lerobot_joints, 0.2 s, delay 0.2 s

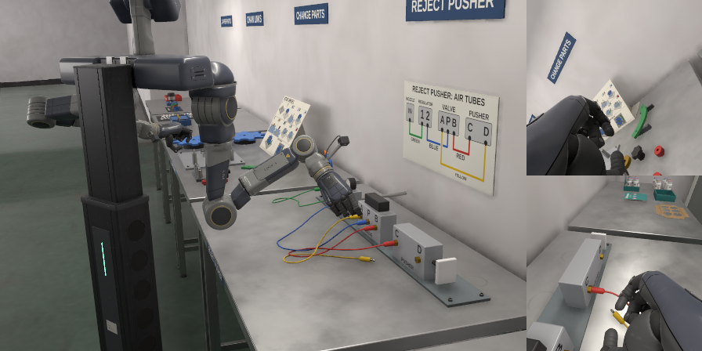R joints -14 6 54 115 -44 -88 95, 292 -531 117, 39 -39 -83, -71 -70 -1, 14, tips 17 26 106, 17 68 107, 6 44 75, -10 40 66, -22 39 59. L joints 107 80 -118 121 -33 -9 90, 450 321 192, 61 0 -79, -75 31 -58, 11, tips 17 -29 106, 17 -65 107, 6 -43 74, -10 -40 66, -22 -39 60. Torso joints 651. Base. Camera -1034 -1298 631, 74 62 -25, 63 -77 -4
{"right_j1.pos": -14.4, "right_j2.pos": 6.0, "right_j3.pos": 54.3, "right_j4.pos": 115.0, "right_j5.pos": -43.7, "right_j6.pos": -87.5, "right_j7.pos": 95.3, "right_grip.pos": 15, "right_thumb_x.pos": 16.8, "right_thumb_y.pos": 26.3, "right_thumb_z.pos": 106.4, "right_index_x.pos": 17.2, "right_index_y.pos": 67.5, "right_index_z.pos": 107.4, "right_middle_x.pos": 6.2, "right_middle_y.pos": 43.5, "right_middle_z.pos": 74.5, "right_ring_x.pos": -10.0, "right_ring_y.pos": 40.1, "right_ring_z.pos": 66.3, "right_little_x.pos": -21.7, "right_little_y.pos": 39.0, "right_little_z.pos": 59.3, "left_j1.pos": 106.6, "left_j2.pos": 79.8, "left_j3.pos": -118.1, "left_j4.pos": 120.9, "left_j5.pos": -33.2, "left_j6.pos": -9.1, "left_j7.pos": 90.4, "left_grip.pos": 11, "left_thumb_x.pos": 17.5, "left_thumb_y.pos": -28.5, "left_thumb_z.pos": 106.4, "left_index_x.pos": 17.5, "left_index_y.pos": -65.3, "left_index_z.pos": 107.5, "left_middle_x.pos": 6.0, "left_middle_y.pos": -43.4, "left_middle_z.pos": 73.7, "left_ring_x.pos": -10.1, "left_ring_y.pos": -40.0, "left_ring_z.pos": 66.4, "left_little_x.pos": -21.6, "left_little_y.pos": -39.4, "left_little_z.pos": 59.9, "t1.pos": 650.7, "forward.pos": 0.0, "left.pos": 0.0, "turn_left.pos": 0.0}

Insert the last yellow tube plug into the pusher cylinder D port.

{"right_j1.pos": 4.9, "right_j2.pos": 30.6, "right_j3.pos": 57.2, "right_j4.pos": 94.8, "right_j5.pos": -59.4, "right_j6.pos": -96.5, "right_j7.pos": 86.5, "right_grip.pos": 15, "right_thumb_x.pos": 16.9, "right_thumb_y.pos": 26.5, "right_thumb_z.pos": 105.8, "right_index_x.pos": 16.7, "right_index_y.pos": 67.5, "right_index_z.pos": 107.3, "right_middle_x.pos": 6.2, "right_middle_y.pos": 43.7, "right_middle_z.pos": 74.9, "right_ring_x.pos": -9.7, "right_ring_y.pos": 40.4, "right_ring_z.pos": 66.0, "right_little_x.pos": -21.4, "right_little_y.pos": 38.9, "right_little_z.pos": 59.6, "left_j1.pos": 106.8, "left_j2.pos": 79.8, "left_j3.pos": -118.1, "left_j4.pos": 121.0, "left_j5.pos": -33.3, "left_j6.pos": -9.0, "left_j7.pos": 90.4, "left_grip.pos": 11, "left_thumb_x.pos": 17.4, "left_thumb_y.pos": -28.7, "left_thumb_z.pos": 106.3, "left_index_x.pos": 17.3, "left_index_y.pos": -64.8, "left_index_z.pos": 107.4, "left_middle_x.pos": 6.1, "left_middle_y.pos": -42.8, "left_middle_z.pos": 73.8, "left_ring_x.pos": -10.1, "left_ring_y.pos": -39.9, "left_ring_z.pos": 66.4, "left_little_x.pos": -21.4, "left_little_y.pos": -39.4, "left_little_z.pos": 59.9, "t1.pos": 650.7, "forward.pos": 0.0, "left.pos": 0.0, "turn_left.pos": 0.0}
